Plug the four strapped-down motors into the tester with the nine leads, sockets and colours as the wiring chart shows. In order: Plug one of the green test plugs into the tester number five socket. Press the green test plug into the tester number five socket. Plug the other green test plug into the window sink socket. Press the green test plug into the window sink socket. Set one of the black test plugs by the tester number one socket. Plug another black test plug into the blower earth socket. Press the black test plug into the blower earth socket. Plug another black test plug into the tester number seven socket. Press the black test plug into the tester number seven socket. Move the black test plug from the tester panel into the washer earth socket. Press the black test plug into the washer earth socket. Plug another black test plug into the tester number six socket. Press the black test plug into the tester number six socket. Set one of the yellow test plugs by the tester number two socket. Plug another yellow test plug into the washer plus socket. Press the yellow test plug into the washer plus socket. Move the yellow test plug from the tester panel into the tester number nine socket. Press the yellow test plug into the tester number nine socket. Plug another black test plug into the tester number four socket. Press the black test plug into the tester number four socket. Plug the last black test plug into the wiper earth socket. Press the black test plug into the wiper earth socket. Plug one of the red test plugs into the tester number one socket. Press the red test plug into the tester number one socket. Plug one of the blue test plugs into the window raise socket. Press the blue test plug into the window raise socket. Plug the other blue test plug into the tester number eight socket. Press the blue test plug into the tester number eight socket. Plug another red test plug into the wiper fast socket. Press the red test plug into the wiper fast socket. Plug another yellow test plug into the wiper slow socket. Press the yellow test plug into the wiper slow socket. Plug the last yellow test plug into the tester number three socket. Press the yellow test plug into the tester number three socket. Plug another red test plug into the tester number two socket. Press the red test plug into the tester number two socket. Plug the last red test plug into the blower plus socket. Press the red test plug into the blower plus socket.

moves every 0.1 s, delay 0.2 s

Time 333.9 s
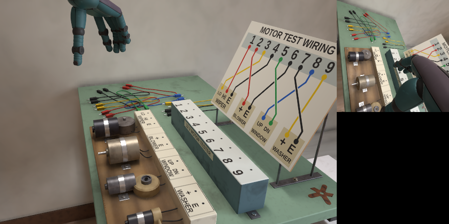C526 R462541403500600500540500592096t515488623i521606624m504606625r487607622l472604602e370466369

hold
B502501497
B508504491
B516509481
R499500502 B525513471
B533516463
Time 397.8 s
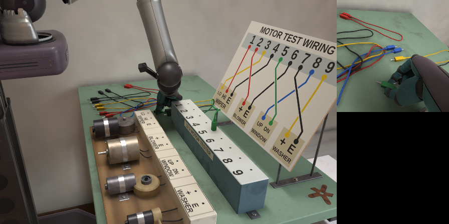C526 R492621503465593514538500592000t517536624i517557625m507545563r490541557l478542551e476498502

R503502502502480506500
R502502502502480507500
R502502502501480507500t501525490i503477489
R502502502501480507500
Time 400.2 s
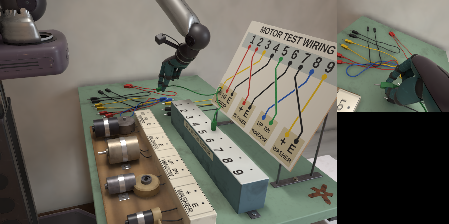C526 R495591492477597493474500596000t514538624i526556626m507545562r490543556l478542550e467479503

R504480432507499476500t509518493i502481492
R504487430506499476500t507517494i503484494e508485459
R504491428506499476500
R504495428506499477500t501513496i502488496
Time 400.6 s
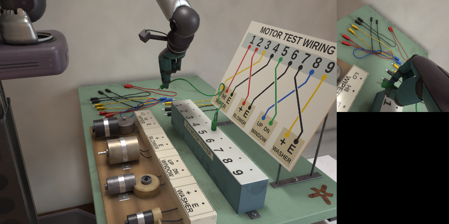C526 R498583470505600502473500596000t518536624i516557626m507545562r490543556l478542550e466469490

R504498428506499477500t500514495i502487495
R505500428506499476500t499509497i501491497
R505502428506499476500
R505503428507499476500
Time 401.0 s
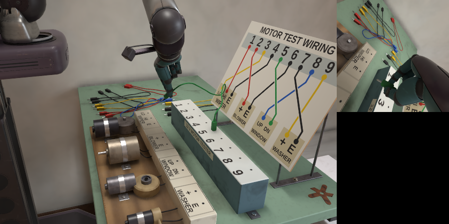C526 R501581446532594509472500596000t518536624i516558626m507545562r490543556l478542550e472470472

R504505428507499476500t501511497i502489497
R505506428507499476500i502489496
R505509430507499476500
R505515433506499476500t500510497
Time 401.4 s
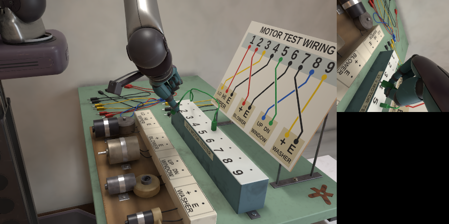C526 R504582422556581518470500596001t518536624i516558626m507545562r490543556l478542550e475477447

R503523440506499477500i501490497
R502532454506500479500t501513496i502488496l500500501
R500537469505500483500t501516494i502484494
R500536483503500489500t501517494i503482493
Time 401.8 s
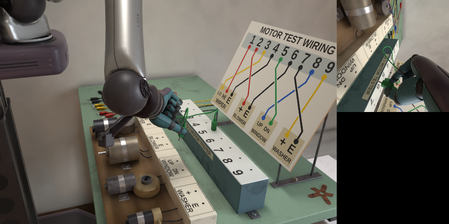C526 R507589401575562524469500595001t517536624i516558626m507545562r490543556l478542550e474491423

R499528493501500494500
R499517498t501514495i503485494l501500500
Rt500508498i501490497
Rt500508497
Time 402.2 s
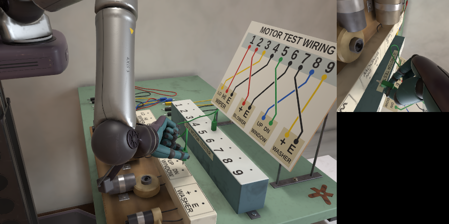C526 R508599396581553526469500595000t517536624i516558626m507545562r490543556l478542551e473503415

Rt500509497i501490497
hold
hold
hold
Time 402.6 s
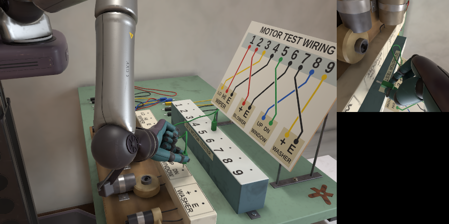C526 R508600396581553526469500595001t517536624i516558626m507545562r490543556l478542551e473503414

hold
R498499502
hold
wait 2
R499502502500500497500
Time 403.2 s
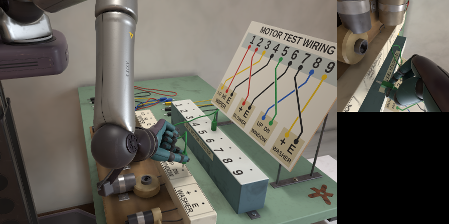C526 R507600397581553526469500595001t517536624i516558626m507545562r490543556l478542551e473503415

R498505504499500496500
R498507504499500496500
R498506502
R499505501
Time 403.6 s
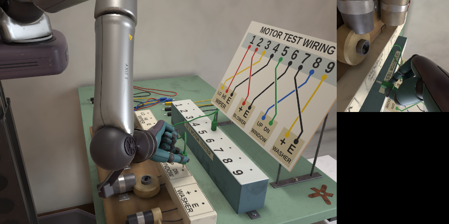C526 R507601397582551526469502595001t516536624i516558626m507545562r490543556l478542551e473504414

R499505500
hold
hold
hold
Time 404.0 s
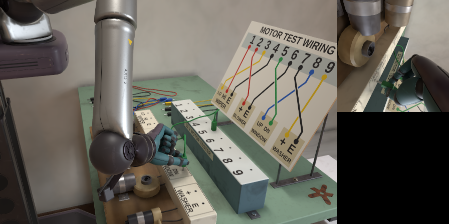C526 R507603397583550526469503595001t516536624i516558626m507545562r490543556l478542551e473505414

R499500501
hold
Rt501511497i502488496
R498499500
R497499499i502487495
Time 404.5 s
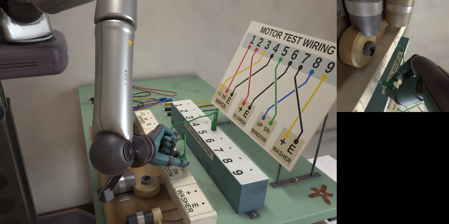C526 R507603397583550526469503595001t516536624i516558626m507545562r490543556l478542551e473505414

R497500499
R498501500
R499502500t501512496i502488496
R499502500t502515495i503486495
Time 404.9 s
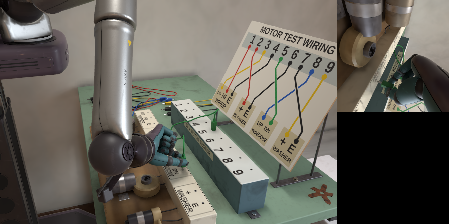C526 R507603397583550526469502595001t516535625i516557626m507545562r490543556l478542551e472506413

R499503500t502518494i503483494
R499503501t503520493i504480492
R499504501t503521491i504478490
Rt503523490i503474488
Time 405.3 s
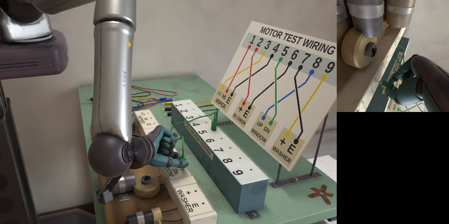C526 R507604397583550526469502595000t516537624i516558626m507545562r490543556l478542551e472506413

R499503499t503524490i501473487
R500501500t505525489i505475488
hold
hold
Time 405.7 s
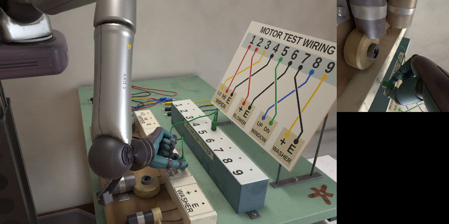C526 R507605397583550526469502595000t515537624i516557626m507545562r490543556l478542551e472507413

R499500501t502513496i502487495
Rt500499500i500499500
R499499501t500497500i500502500
R500498501t501496500i500503500
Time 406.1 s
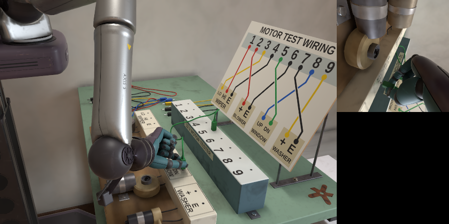C526 R507605397583550526469502595000t515537624i516558626m507545562r490543556l478542551e472507413

R500493501t501497500
R500488501
R499485501t500499500m500500502r500499502l500499501
R499487502m500499505r500500504l500498504
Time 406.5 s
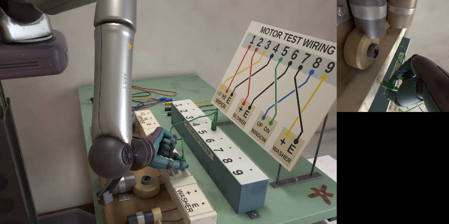C526 R507604397583550526469502595005t515533624i516561626m507545562r490543556l478542551e472506413

R500491501m500497506r500499503l500499503
Rm500500505r500498506l501499505
Rm500500503r500498505
Rm500500502r500499505l500500503
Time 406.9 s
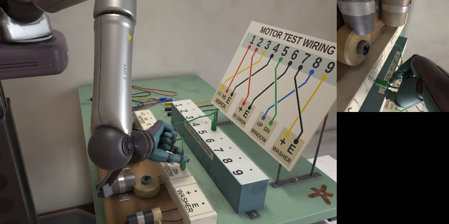C526 R507600397583550526469503595005t515532624i516562626m507543568r490542559l478540554e472503414

Rm499500502r500500502l500500502
Rm499500502r500500502l500500502
Rt499504500i500494500m500500504l501499502
hold
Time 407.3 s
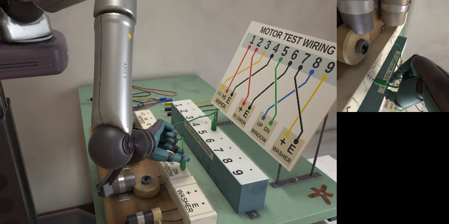C526 R507600397583550526469503595005t515532624i516562626m506544571r490540565l478540558e472503414

Rt500504500i501493499
Rt500504500i501493499
Rt500504500
Rt500502500i499500500
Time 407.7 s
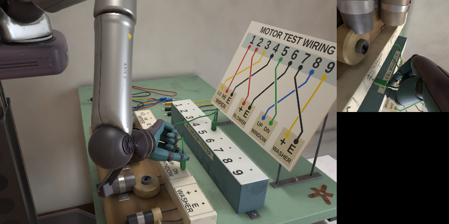C526 R507600397583550526469502595000t515536624i516555626m507543574r490540566l479539560e472503414

Rt501506498i501493498
Rt501512496i502487495m500500497r500500497l500500498
Rt502516494i503482493
Rt502516494m500500497r500500497l501500497
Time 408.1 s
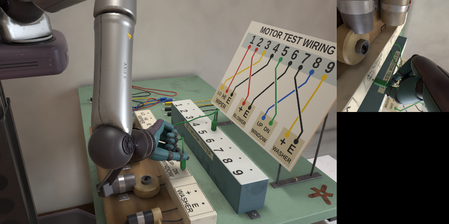C526 R507600397583550526469502595000t515538624i516554626m507543573r490540566l479539559e472503414

Ri503483493m500500497r500500497l501501497
Rm500500497r500500497
R498502500t501510497i502488496m500500497r500500497l500500498
R498504500t501507498i502491497m500500497r500500497l500500498
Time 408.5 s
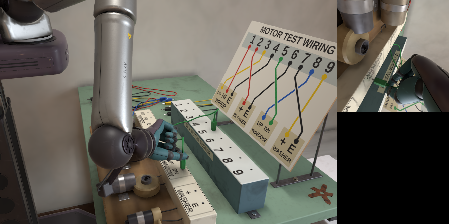C526 R507600397583550526469502595000t515539624i516553626m507543569r490540561l479540556e472503414

R499506500t501508498m500500497l500500498
R499508500t502510497i502488496m500500497r500501497l500501498
R499509500t502512496i502486495m500500497l500501498
R499510500t503514495i502484494m500501498
